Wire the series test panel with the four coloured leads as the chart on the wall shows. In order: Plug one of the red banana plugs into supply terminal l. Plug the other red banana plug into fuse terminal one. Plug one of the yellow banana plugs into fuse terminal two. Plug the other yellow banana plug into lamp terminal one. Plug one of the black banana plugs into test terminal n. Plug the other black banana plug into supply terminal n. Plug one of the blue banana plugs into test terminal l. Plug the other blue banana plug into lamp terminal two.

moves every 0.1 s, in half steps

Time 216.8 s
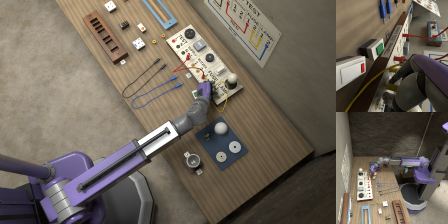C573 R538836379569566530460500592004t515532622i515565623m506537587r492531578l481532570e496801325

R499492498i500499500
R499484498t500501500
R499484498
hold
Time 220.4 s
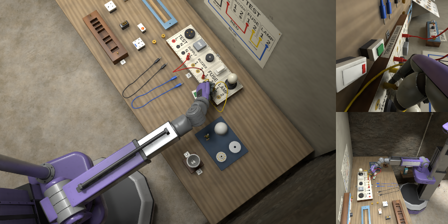C573 R538836379570565531460499592000t512542620i516563622m507533571r492529564l483531556e496802325

hold
R501502497t507526486i506467487m500500501r499500500l500500502
R499494498t505512494i503480494m500500503r499501506l501499505
R499492498t504495501i501496499m500502509l500500508
R497494497t502489502i500502500m500502510r499502512l500500508
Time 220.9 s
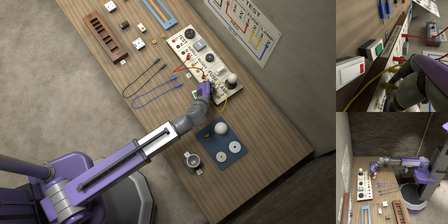C573 R538835379570565530460500592000t514540620i516563622m507533573r492529569l483531560e495801325

R489494493t502488502
R478490487
R463476480t500497500m500501503l500501506
R447460473498498501500m499501503
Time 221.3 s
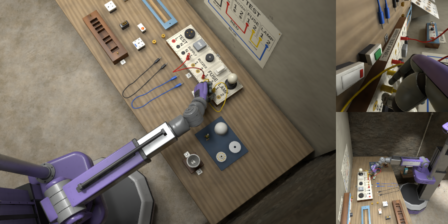C573 R535834377570565530460500592005t516529622i516565622m507535581r491531577l483531566e492799323

R430450462499494503500
R419450455500490504500t500501500m500501503
R406460460500490504500m500501503l500501501
R399476474497488503500
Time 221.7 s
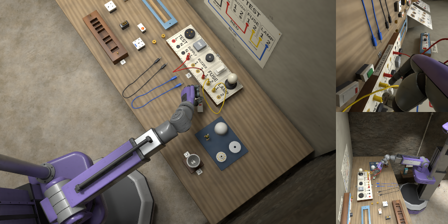C573 R521825370567566533456500590005t515530622i516565622m506536584r491531579l482532570e479791315

R396494502495486504500m500501502
R400506530496486506500m500500501
R408512556498486505500m500500501
R412512569498486505500
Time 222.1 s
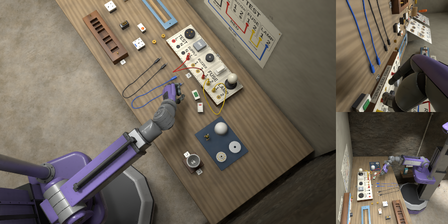C573 R498824374562569537448501585005t515531622i516565622m506536587r491531579l482532570e465791318

R414508572498488505500
R411504571498488505500
R413500571498488505500
R420498577498486505500
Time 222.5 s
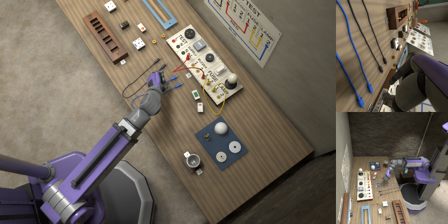C573 R481826389557572540441502581005t515531622i516565622m506536587r491531579l482532570e454791329

R435498588498486505500
R453500598499486503500
R474500603499488503500
R492500599499488503500
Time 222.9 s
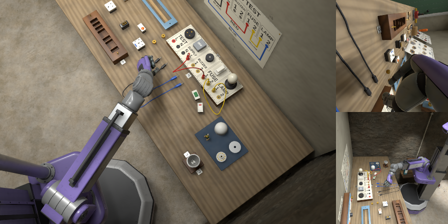C573 R470826408552574543434502575005t515531622i516565622m506536587r491531579l482532570e451790347

R504510580500490504500
R507524559499492503500
R505538532499494503500
R502542512
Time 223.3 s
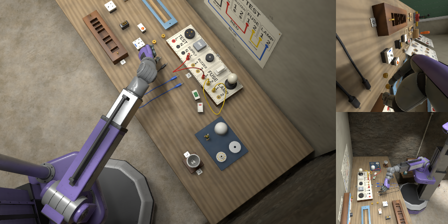C573 R471831421548576544430502572005t515531622i516565622m506536587r491531579l482532570e455793360

R502540499
R501530497
R499516498
hold
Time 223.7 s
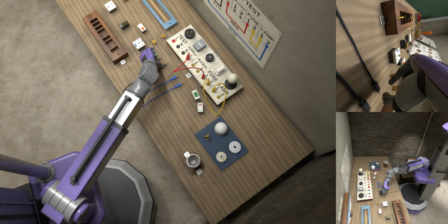C573 R471837422548576545430502571005t515531622i516565622m506536587r491531579l482532570e455798360

hold
hold
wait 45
R499510498
R500522500
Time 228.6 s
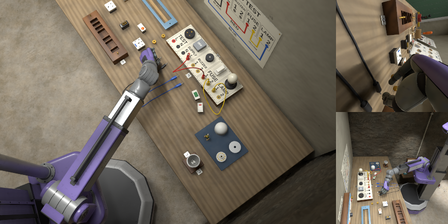C573 R471838422548576545430502571005t515531622i516565622m506536587r491531579l482532570e455799360

R500528500
R500526500
R499522498
R499514498
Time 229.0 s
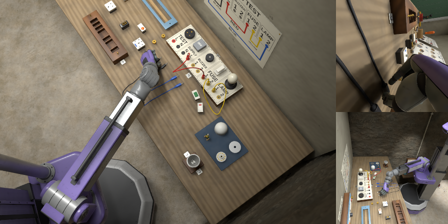C573 R471844422548576545430502571005t515531622i516565622m506536587r491531579l482532570e455804360

R499508498
R499506498
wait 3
Ri499504501
Rt500503500i499502500
Rt500504500i500499500
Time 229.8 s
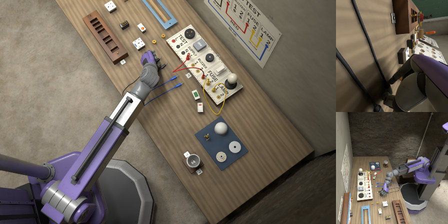C573 R471845422548576545430502571006t515531622i515567623m506536587r491531579l482532570e455805360

Ri500496499
Rt500504500i500498500
Rt501504500
hold
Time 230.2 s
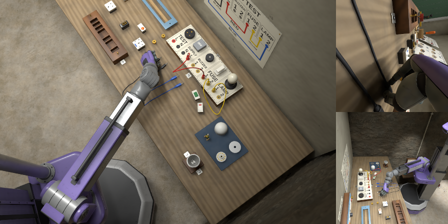C573 R471845422548576545430502571001t514535622i515564622m506536587r491531579l482532570e455805360

Rt501503500i500498500
Rt501504500i501496499
Ri501495499
Rt501502500
